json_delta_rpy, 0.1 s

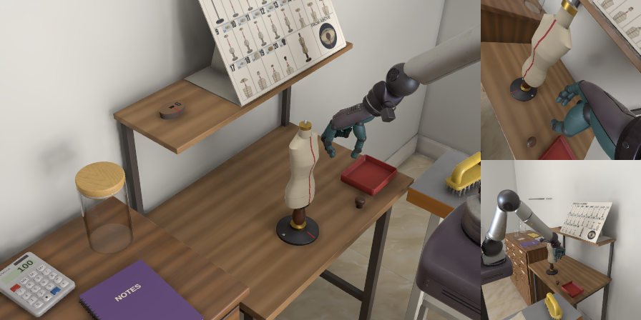R 480 -95 187, -1 2 -100, 86 51 0, 37, tips 15 21 124, 24 72 125, 6 73 125, -10 40 66, -21 39 60. Base. Camera -146 976 1070, 54 -59 -60, -74 -67 0

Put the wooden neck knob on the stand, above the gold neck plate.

{"arm": {"position": {"x": -6.4, "y": -8.7, "z": -15.4}, "rotation": {"roll": -0.2, "pitch": -0.2, "yaw": 3.9}, "grip": 0.39}}
